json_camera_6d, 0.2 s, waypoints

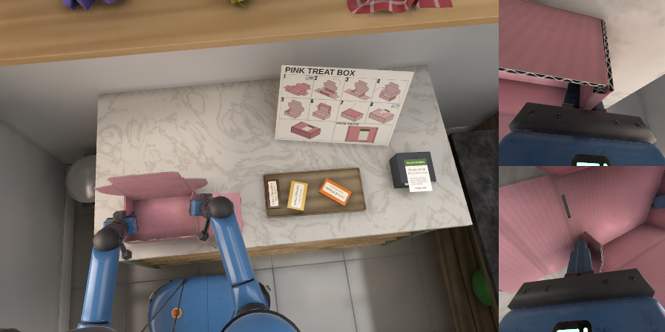R -183 142 1278, -44 8 89, -90 -6 -44, 0. L -412 175 1280, -4 -17 98, -100 9 -2, 13. Base. Camera 1292, 0 -31 -95
{"right": {"position": [-0.183, 0.142, 1.278], "rotation": [-0.022, 0.995, -0.097, -0.897, -0.062, -0.438], "gripper": 0.000}, "left": {"position": [-0.412, 0.175, 1.280], "rotation": [0.080, 0.982, 0.172, -0.996, 0.086, -0.024], "gripper": 0.013}, "base": [0.000, 0.000, 0.000]}

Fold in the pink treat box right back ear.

{"right": {"position": [-0.216, 0.136, 1.285], "rotation": [-0.042, 0.998, 0.037, -0.941, -0.027, -0.337], "gripper": 0.000}, "left": {"position": [-0.412, 0.176, 1.285], "rotation": [0.082, 0.981, 0.177, -0.996, 0.088, -0.025], "gripper": 0.000}, "base": [0.000, 0.000, 0.000]}
